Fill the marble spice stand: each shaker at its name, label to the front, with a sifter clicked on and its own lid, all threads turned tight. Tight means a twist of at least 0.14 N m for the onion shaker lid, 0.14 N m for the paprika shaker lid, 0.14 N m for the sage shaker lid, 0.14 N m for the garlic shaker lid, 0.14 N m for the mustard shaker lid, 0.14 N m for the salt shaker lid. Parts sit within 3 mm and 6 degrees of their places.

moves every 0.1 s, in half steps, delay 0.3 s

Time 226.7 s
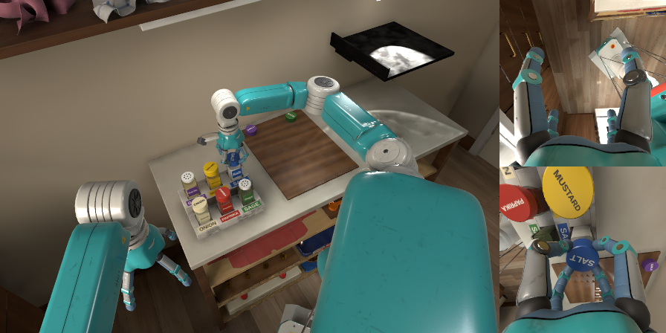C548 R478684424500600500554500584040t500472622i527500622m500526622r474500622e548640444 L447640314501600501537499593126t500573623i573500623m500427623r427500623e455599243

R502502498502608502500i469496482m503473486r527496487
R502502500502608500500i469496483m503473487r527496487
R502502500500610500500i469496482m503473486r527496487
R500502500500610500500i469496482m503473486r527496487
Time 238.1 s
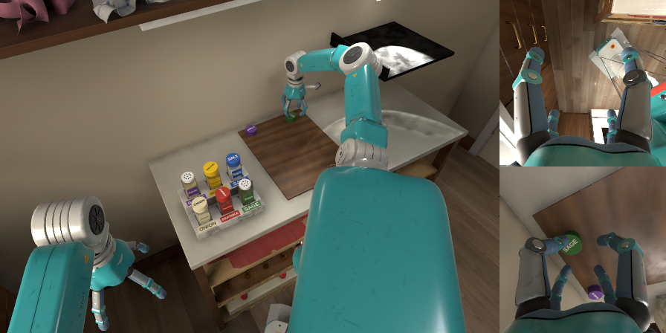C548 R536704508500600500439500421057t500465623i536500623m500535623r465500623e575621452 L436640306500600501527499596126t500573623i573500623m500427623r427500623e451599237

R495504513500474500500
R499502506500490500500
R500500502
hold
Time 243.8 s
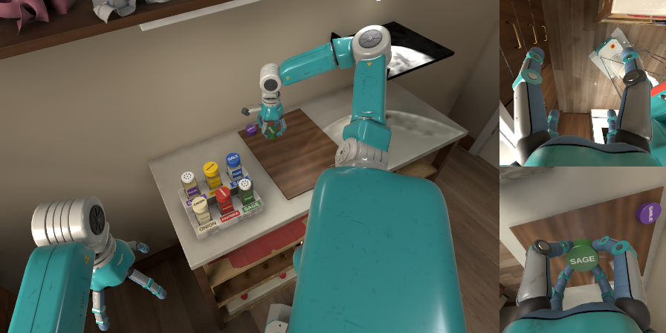C548 R509686454500600500534500594039t500473622i527500622m500526622r474500622e577608448 L436640306500600501527499596126t500573623i573500623m500427623r427500623e451599237

R470480430500394500500
R470482430498394500500e460546521
R470482430498396500500e450546518
R470484430498396500500e440552516
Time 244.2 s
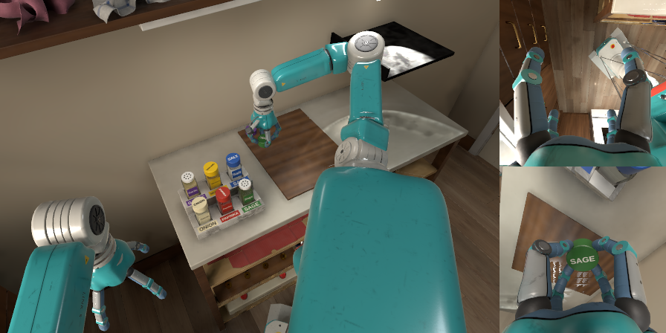C548 R503682441500600500467500594039t500473622i527500622m500526622r474500622e574613450 L436640306500600501527499596126t500573623i573500623m500427623r427500623e451599237

R470488430498394500500e433552512
R470490430500394500500e424550505
R469496428500398500500e421552503
R470504430500406500500e420550496
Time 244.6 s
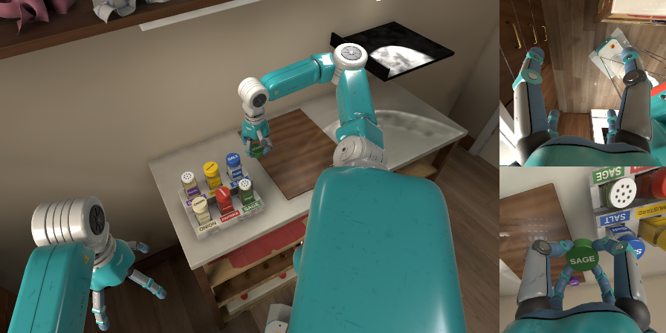C548 R496678424500600500406500534039t500473622i527500622m500526622r474500622e560626455 L436640306500600501527499596126t500573623i573500623m500427623r427500623e451599237

R474516440500430500500e430538490
R481526452500456500500t500521489m500471485r530499484e443536488
R491524471500478500500e469526492
R499522487
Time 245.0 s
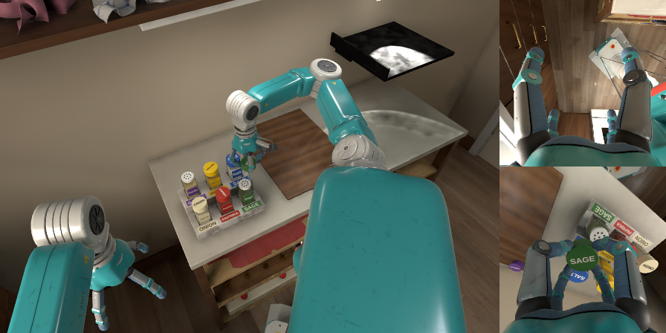C548 R489678410500600500407500463039t500473622i527500622m500526622r474500622e544636454 L436640306500600501527499596126t500573623i573500623m500427623r427500623e451599237

R500512498
R500504500
R500500500500500500500
hold
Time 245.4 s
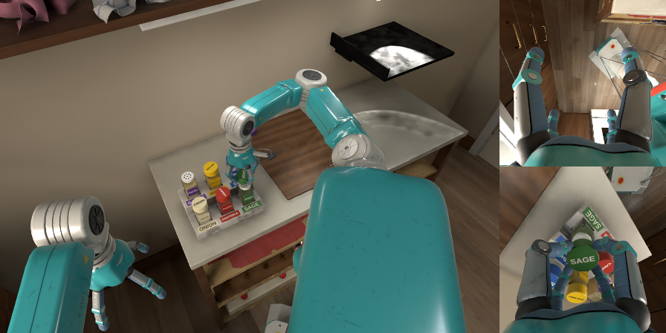C548 R487684404500600500413500450039t500473622i527500622m500526622r474500622e540640453 L436640306500600501527499596126t500573623i573500623m500427623r427500623e451599237

hold
hold
hold
R502498500
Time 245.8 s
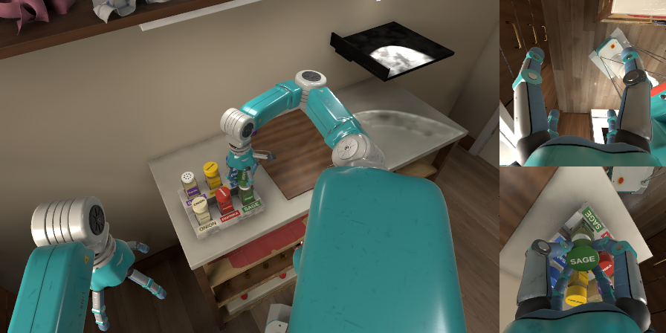C548 R487684404500600500413500450039t500473622i527500622m500526622r474500622e540641453 L436640306500600501527499596126t500573623i573500623m500427623r427500623e451599237

R503502505
R503504505
R501506502
R502508500
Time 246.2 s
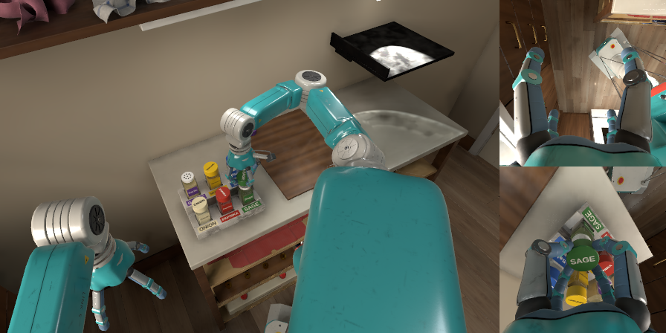C548 R487684404500600500413500450039t500473622i527500622m500526622r474500622e540641453 L436640306500600501527499596126t500573623i573500623m500427623r427500623e451599237

R502508499
R502506499
R500506500
R500508500
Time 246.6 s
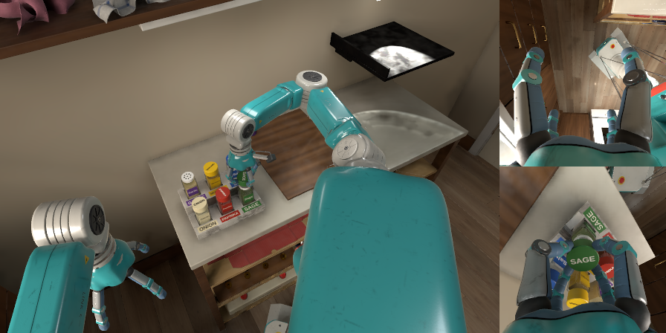C548 R487686405500600500413500450039t500473622i527500622m500526622r474500622e541641453 L436640306500600501527499596126t500573623i573500623m500427623r427500623e451599237

R502508499
R502508499
R502508500
R502508500
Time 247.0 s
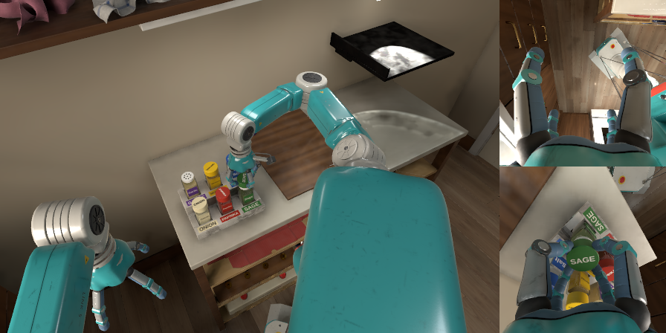C548 R487688405500600500413500450039t500473622i527500622m500526622r474500622e541642453 L436640306500600501527499596126t500573623i573500623m500427623r427500623e451599237

R502506500
R500506498
R500508498
R502508499
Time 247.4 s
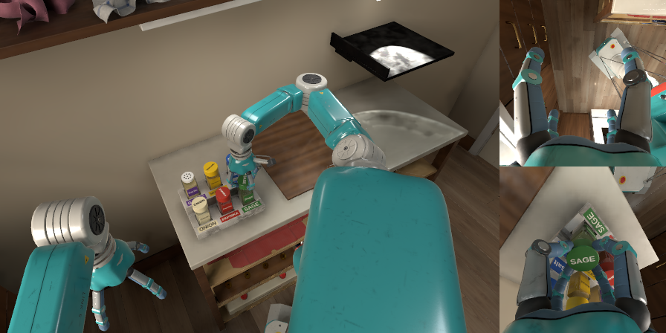C548 R487691405500600500413500450039t500473622i527500622m500526622r474500622e541643453 L436640306500600501527499596126t500573623i573500623m500427623r427500623e451599237

R502508500
hold
hold
hold
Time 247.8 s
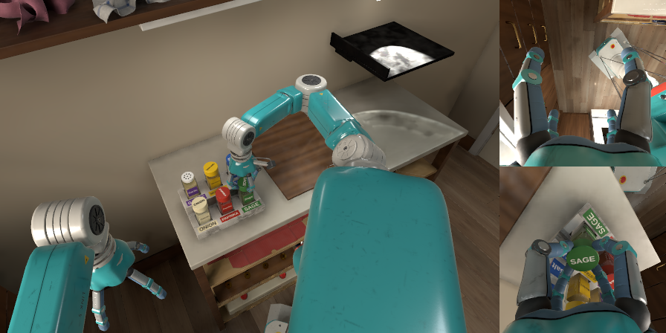C548 R487693405500600500413500450039t500473622i527500622m500526622r474500622e541644453 L436640306500600501527499596126t500573623i573500623m500427623r427500623e451599237

R502502500500522500500
R502502500500550500500
R502500500500578500500
R502502500500596500500
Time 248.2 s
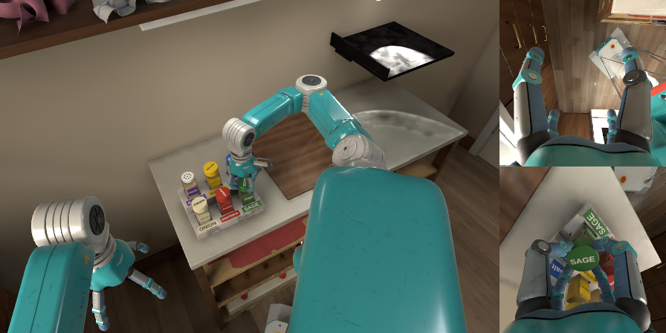C548 R487693405500600500413500450039t500473622i527500622m500526622r474500622e541645453 L436640306500600501527499596126t500573623i573500623m500427623r427500623e451599237

R502502500502606500500
R502502500502608500500
R502502500501608502500
R502502500501608502500
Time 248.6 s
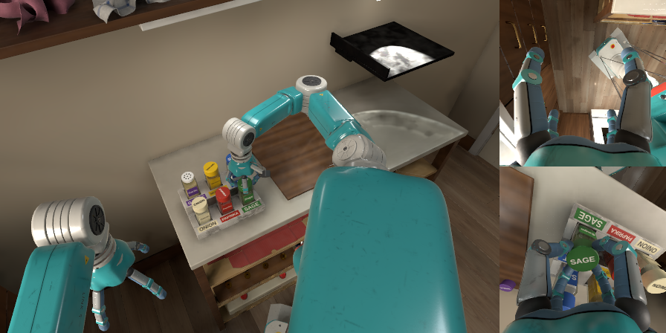C548 R487693405500600500400500499039t500473622i527500622m500526622r474500622e542645453 L436640306500600501527499596126t500573623i573500623m500427623r427500623e451599237

R502502500500608500500
R502502500500608500500
R502502499502608500500
R502502499502608500500
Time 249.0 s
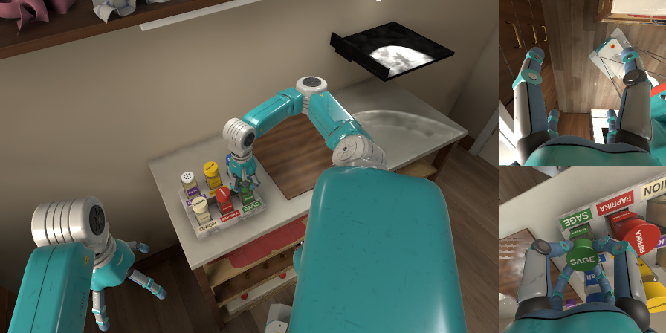C548 R487693405500600500429500570039t500473622i527500622m500526622r474500622e542646453 L436640306500600501527499596126t500573623i573500623m500427623r427500623e451599237

R502502500501610502500
R502502500501610502500
R502502500502608500500
R502502500500608500500
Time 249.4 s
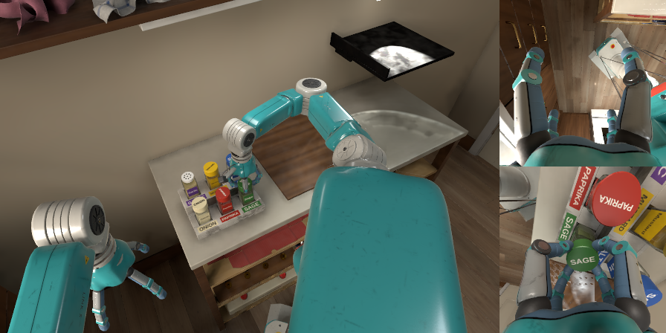C548 R487693405500600500499500600039t500474621i527500622m500526622r474500622e542647453 L436640306500600501527499596126t500573623i573500623m500427623r427500623e451599237

R500502500500608500500
R500502500502608500500
R500502498502608500500
R502502499502608500500
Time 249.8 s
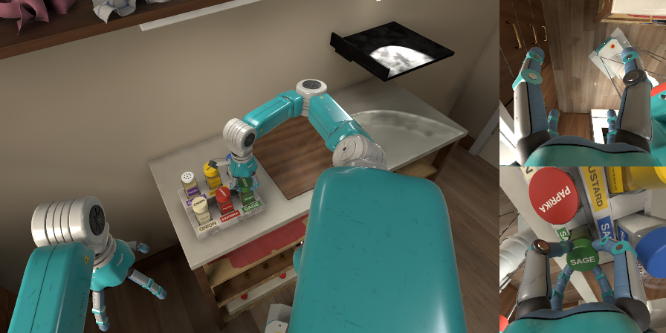C548 R488694405500600500571500571039t500473621i527500622m500526622r474500622e542648453 L436640306500600501527499596126t500573623i573500623m500427623r427500623e451599237

R502502500502608500500
R500502500502608500500
R500502500501608502500
R500502500500610502500
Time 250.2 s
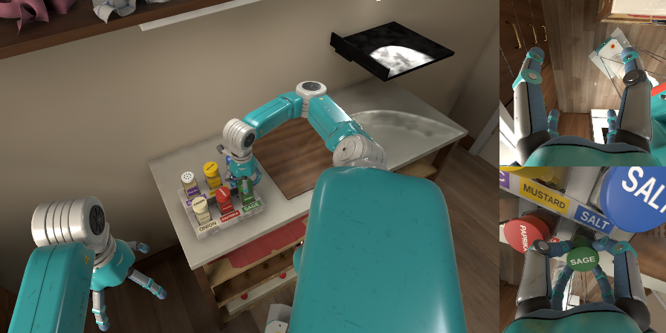C548 R488694405500600500600500490039t500474621i527500622m500526622r474500622e542650452 L436640306500600501527499596126t500573623i573500623m500427623r427500623e451599237

R500502500500610500500
R500502500500608500500
R500502500502608500500
R500502500502608500500
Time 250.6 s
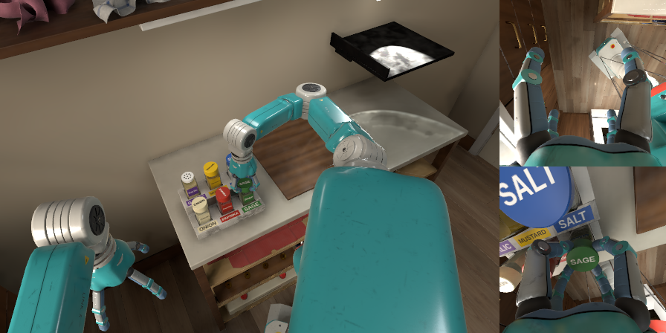C548 R487694405499600500570500429039t500474621i527500622m500526622r474500622e542651452 L436640306500600501527499596126t500573623i573500623m500427623r427500623e451599237

R500502500502608500500
R500502500500602500500t500516494i477500490m499477491r524500489
R500502500500566500500t500505498i491500497m500492497r509500497
Rt500499500i501500500m500501500r499500500
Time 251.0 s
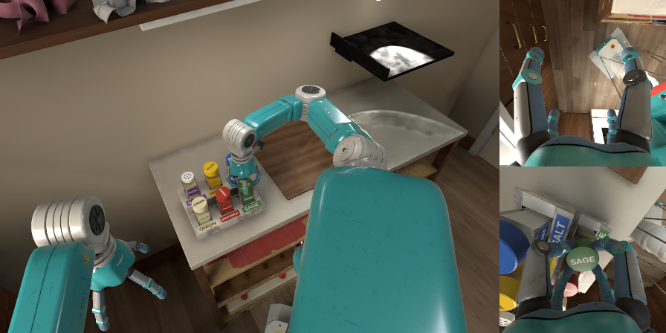C548 R487694405500600500490500401039t500473621i527500622m500526622r474500622e541653452 L436640306500600501527499596126t500573623i573500623m500427623r427500623e451599237

Rt500498500i502500500m500502500r498500500
Rm500502500r498500500
R502500500
R502498500500496500500
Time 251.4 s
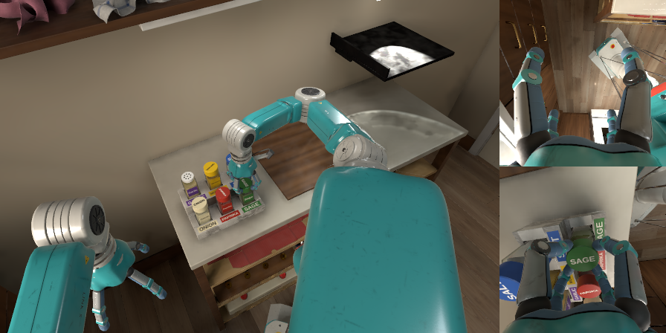C548 R487694405500600500453500412041t500472622i528500622m500527622r473500622e541654452 L436640306500600501527499596126t500573623i573500623m500427623r427500623e451599237

R502498500500470500500
R502498500500440500500
R502496500500426500500
R502496499500424500500
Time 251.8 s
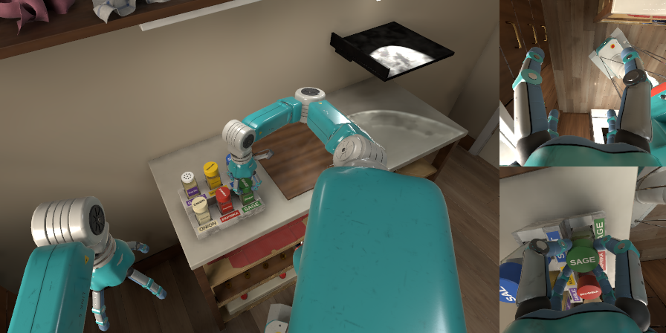C548 R487694405501600500454500411045t500471622i529500622m500529623r471500622e541654452 L436640306500600501527499596126t500573623i573500623m500427623r427500623e451599237

R500498498498422500500
R500498500498428500500
R502498500500454500500
hold
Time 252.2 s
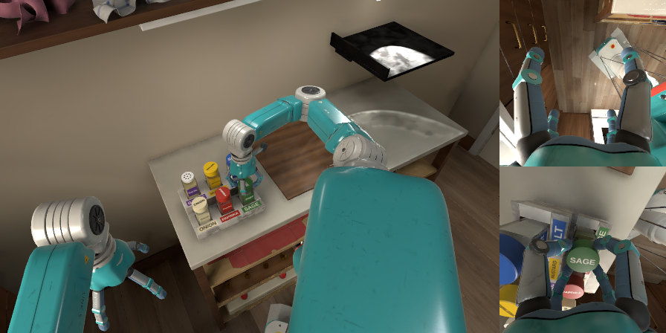C548 R487694405500600500501500400045t500471622i530500622m500529623r471500622e541653452 L436640306500600501527499596126t500573623i573500623m500427623r427500623e451599237

hold
Rt500501502i497500501m500497501r503500501
R500496500t500502502m500496501
Rt500503501i496500501r504500501
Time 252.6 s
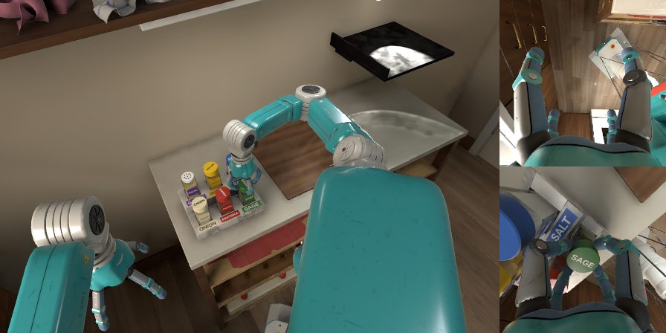C548 R487695405500600500536500407045t500471622i530500622m500529623r471500622e542652452 L436640306500600501527499596126t500573623i573500623m500427623r427500623e451599237

Rt500506500i501500500m500501500r500500499
Rt500509496i487500495m500487495r512500495
Rt500517493i475500489m500475488r524500489
Rt500519490i470500485m500469484r529500486
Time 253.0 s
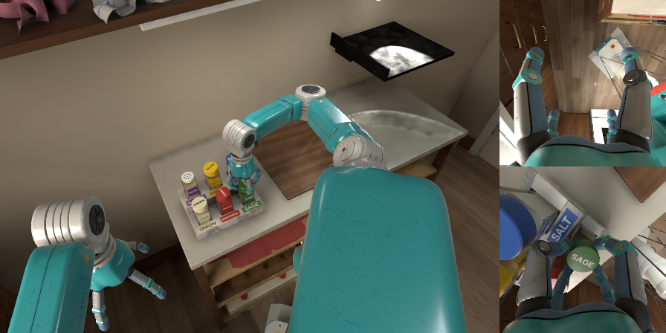C548 R487694405500600500536500407043t500471624i529500624m500528624r472500624e541652452 L436640306500600501527499596126t500573623i573500623m500427623r427500623e451599237

R502498500500508500500t500521490i469500484m500468483r530500484
R502498500500516500500t500521489i469500483m500467482r531500483
R502496499500528500500
R502496499500538500500
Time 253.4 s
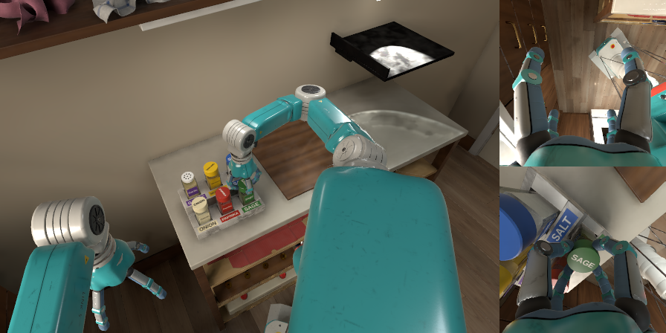C548 R487695405500600500535500406040t500474623i527500623m500527623r474500622e541652452 L436640306500600501527499596126t500573623i573500623m500427623r427500623e451599237

R502496499501542502500
R500498500501542502500
R500498500500542500500
R502496500500542500500
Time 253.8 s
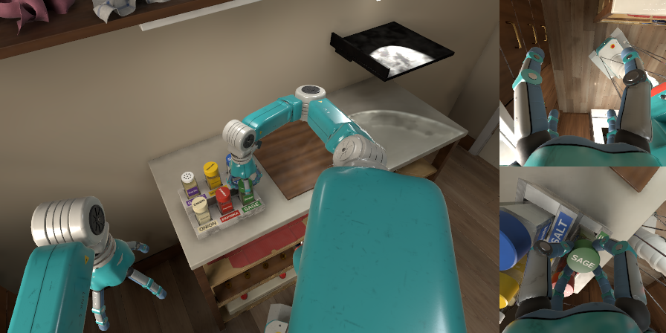C548 R487695405500600500513500401039t500474622i527500623m500527623r474500622e542653452 L436640306500600501527499596126t500573623i573500623m500427623r427500623e451599237

R502496499500542500500
R500498498500540500500
R500498498500532500500
R502498499500500500500
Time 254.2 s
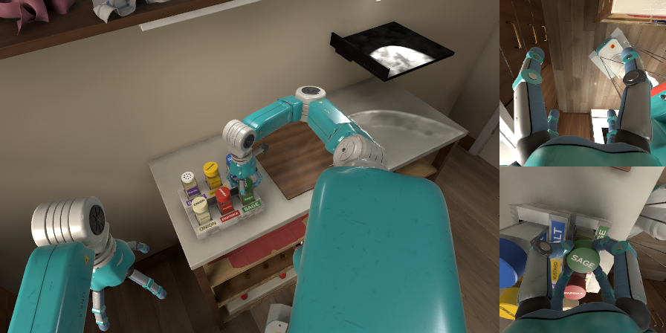C548 R487695405500600500486500401039t500474622i527500622m500527623r474500622e542653452 L436640306500600501527499596126t500573623i573500623m500427623r427500623e451599237

hold
Ri469501483r530501484
hold
Ri469501483r530501484
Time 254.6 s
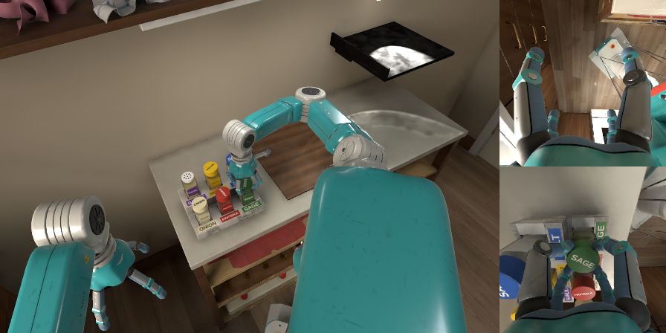C548 R487695405500600500469500405039t500474622i527500622m500527623r474500622e542654452 L436640306500600501527499596126t500573623i573500623m500427623r427500623e451599237

Rt500520491i470501485m500469484r529501485
Rt500510496i485501494m500484494r515501494
Rt500499500i500500501m500500501r500500501
Rt500498500i501500500m500501500r499500500
Rt500497500i502500500m500503500r498500500
R500498500i502500499r498500499
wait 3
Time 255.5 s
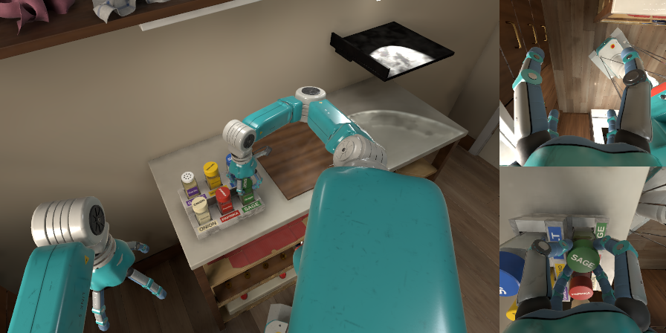C548 R488695405500600500471500404045t500471623i529500623m500529623r472500623e542654452 L436640306500600501527499596126t500573623i573500623m500427623r427500623e451599237

R502488500t500497500i503500501m500503500r496500501e500488502
R502472500t500498501i501500501m500502500r498500501e499468506
R502450500500492500500t500495501i505500501m500505500r494500501e496452507
R502428500500482502500t500496500e498438508
R502424509500468500500e502438507
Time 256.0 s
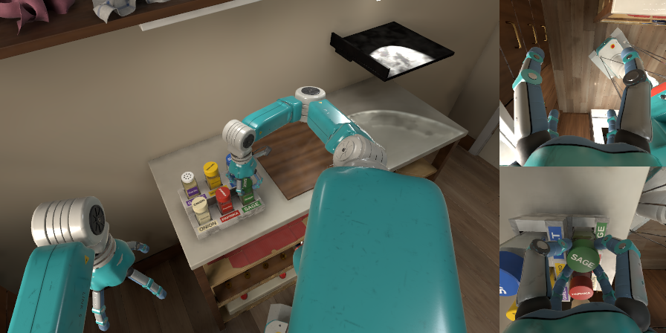C548 R487694405501600500471500404047t500470623i531500622m500531623r470500622e541653452 L436640306500600501527499596126t500573623i573500623m500427623r427500623e451599237

R502432523500456500500e513446505
R504450542500446500500e535446509
R507466562500440500500e551454509
R508482581500432500500e560468507
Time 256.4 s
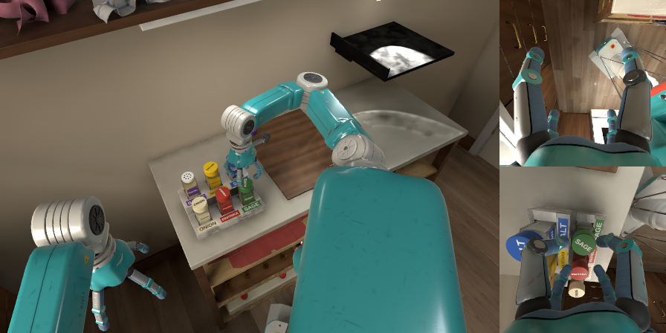C548 R487681406500600500484500401056t500465623i535500623m500535623r465500623e541641453 L436640306500600501527499596126t500573623i573500623m500427623r427500623e451599237

R507498595498424500500e563478506
R507512603500416498500e555478502
R508520607500410500500e546486499
R507526609500408500500e537494499
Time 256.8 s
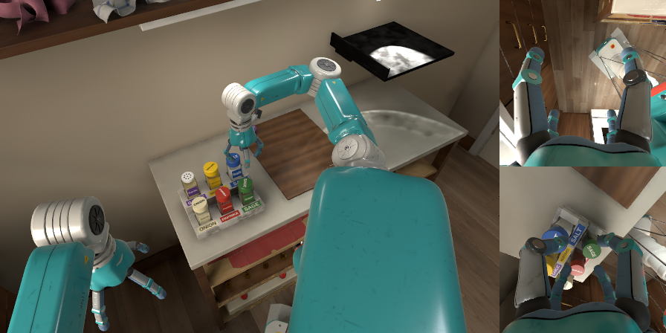C548 R488674421500600500535500406057t500465623i535500623m500535623r465500623e554630455 L436640306500600501527499596126t500573623i573500623m500427623r427500623e451598236

R507530609500408500500e527494499
R507534609500408500500
R507536609500406500500
R507538609500404500500
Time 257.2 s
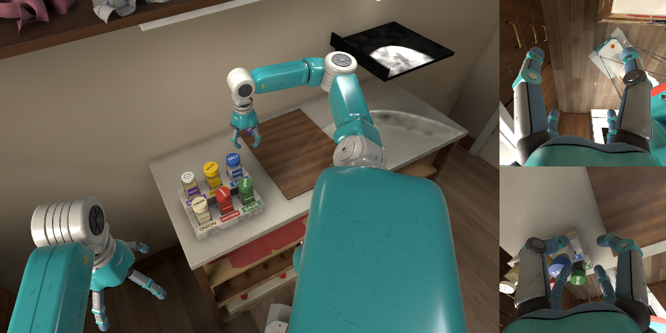C548 R489678442500600499580500440057t500464623i535500623m500536623r465500623e561628455 L436640306500600501527499596126t500573623i573500623m500427623r427500623e451598236

R507544609500402500500
R508548607500402500500
R506550598502408500500
R504550588502418500500
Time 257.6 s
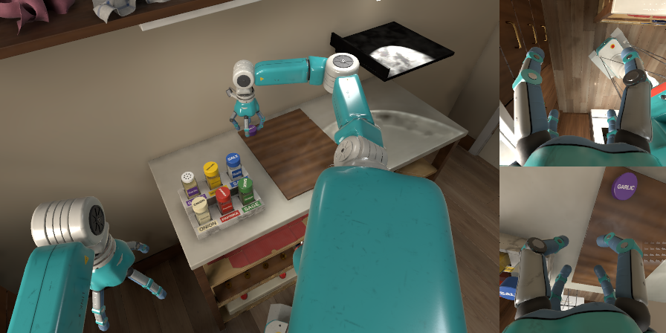C548 R490687465500600499600500503057t500464623i535500623m500536623r465500623e563630455 L436640306500600501527499596126t500573623i573500623m500427623r427500623e451599236

R505550567502442500500
R505546547500464500500
R504534526
R501520511502494500500
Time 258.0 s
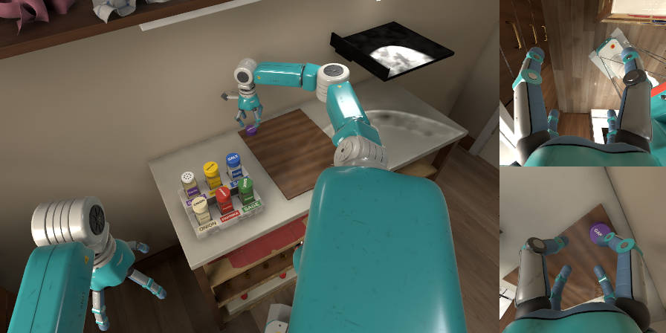C548 R492698487500600499577500564057t500464623i535500623m500536623r465500623e557639456 L436640306500600501527499596126t500573623i573500623m500427623r427500623e451599236

R501508502
R500502500
R500500500
hold
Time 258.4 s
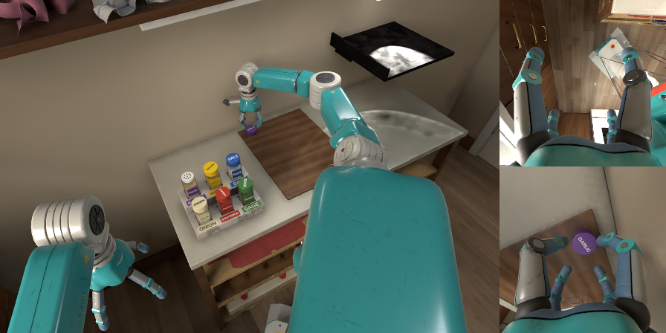C548 R492706494500600500565500576057t500464623i535500623m500536623r465500623e553644455 L436640306500600501527499596126t500573623i573500623m500427623r427500623e451599236

hold
hold
hold
R500512502
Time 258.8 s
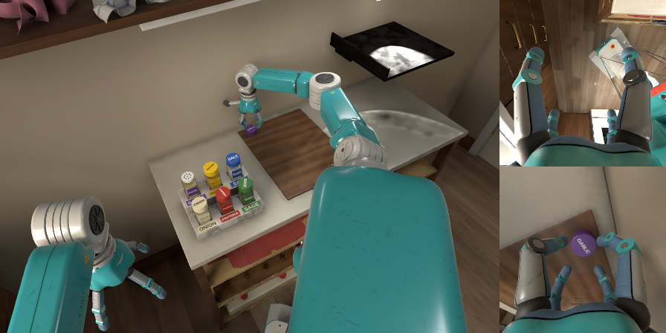C548 R492707494500600500565500576057t500464623i535500623m500536623r465500623e553644455 L436640306500600501527499596126t500573623i573500623m500427623r427500623e451599236

R500526502
R500534502
R500534502
R500526500
R502514500500500502500
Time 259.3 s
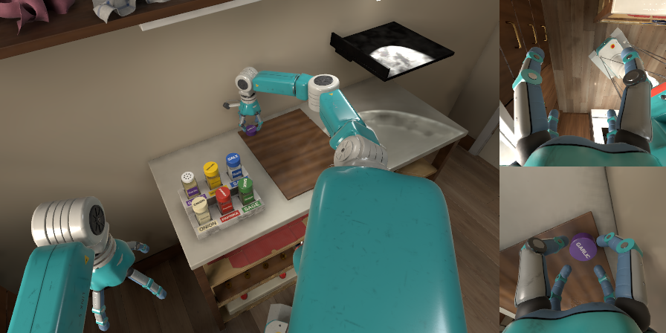C548 R492711494500600500565500576057t500464623i535500623m500536623r465500623e552646455 L436640306500600501527499596126t500573623i573500623m500427623r427500623e451599236

R502504500
hold
hold
Rt500504500i495500500m500496500r504500500
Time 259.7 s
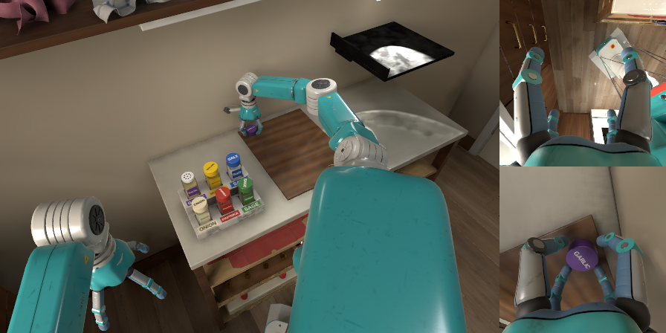C548 R492716494500600500565500576057t500464623i535500623m500536623r465500623e551649454 L436640306500600501527499596126t500573623i573500623m500427623r427500623e451599236

Rm500495500r505500500
Rt500504500i494500500m500495500r505500500
Rt500504500i494500500m500495500r505500500
Rt500504500i494500500m500495500r505500500
Rt500504500i494500500m500495500r505500500
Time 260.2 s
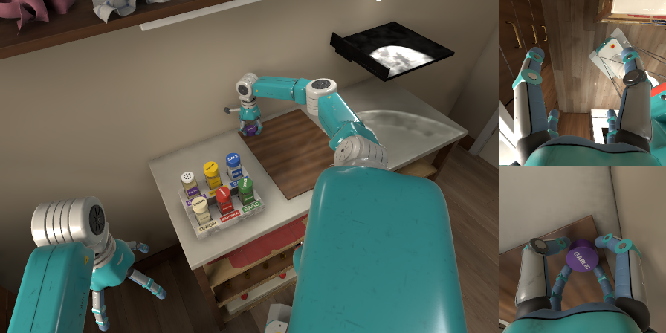C548 R491716494500600500565501576051t500468623i532500623m500532623r468500623e551649454 L436640306500600501527499596126t500573623i573500623m500427623r427500623e451599236

Rt500504501i497500500m500495500r503500500
Rt500500501i498500499m500499499r502500499
Rt500508497i486500494m500486495r514500495
Rt500516492i474500487m500475488r526500488
Rt500523488i467500481m500467482r533500482
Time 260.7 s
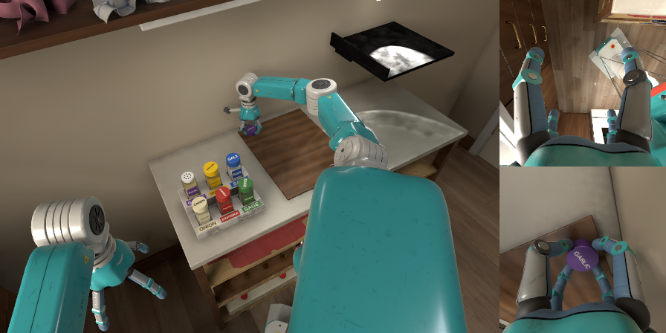C548 R491716494500600500565501576043t500472623i528500624m500528624r471500624e551649454 L436640306500600501527499596126t500573623i573500623m500427623r427500623e451599236

Rt500521489i468500482
Rm500469483
Rt500520490
hold
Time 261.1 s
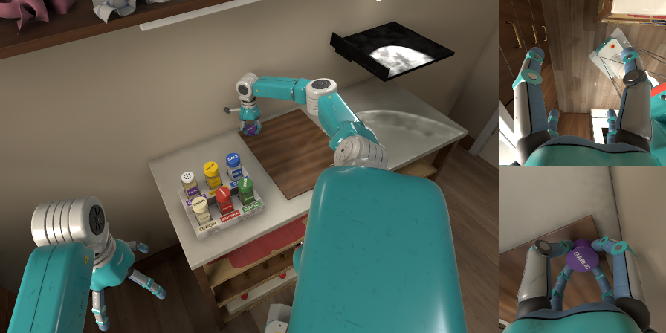C548 R491716494500600500565501576039t500474622i526500622m500527623r473500623e551649454 L436640306500600501527499596126t500573623i573500623m500427623r427500623e451599236

R502496499
R501482496
R496464491500498500500
R485444471500488500500
R472434447500472500500
R460432424500444500500
